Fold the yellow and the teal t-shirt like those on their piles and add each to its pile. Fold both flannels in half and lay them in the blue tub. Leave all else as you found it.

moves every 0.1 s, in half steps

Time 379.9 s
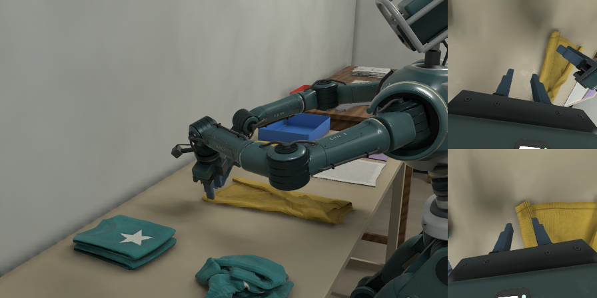C518 R492663649462593499538516591041e578600685 L490651605511590541543458580037e530603523

hold
hold
R502508506
R502516512500500500497
R501520516
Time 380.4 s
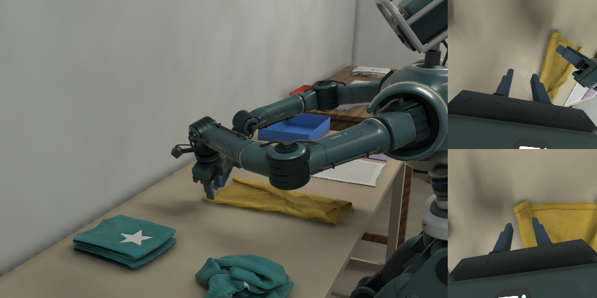C518 R492665650462593499537516591040e578601685 L490651605511590541543458580037e530603523

R500522517
R498524511
R498524505
R498524501
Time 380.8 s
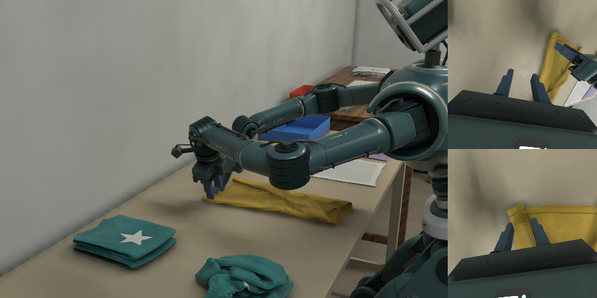C518 R492670653462593499537516591038e578603685 L490651605511590541543458580037e530603523

R498520501
R498512501
hold
hold
